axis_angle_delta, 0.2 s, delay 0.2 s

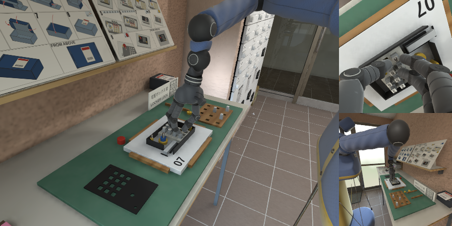R 587 -175 83, 11 11 -99, 57 81 15, 12, tips 0 -18 177, 15 17 179, -15 16 178. Base. Camera 289 493 522, 41 -79 -46, -87 -49 6

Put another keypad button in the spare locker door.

position: 0.0 0.0 0.2; rotation: -0.59 0.81 0.06 0.2; thumb: 0.0 0.1 -0.1; index: 0.0 0.0 0.0; middle: 0.0 0.0 0.0
base: 0.0 0.0 0.0
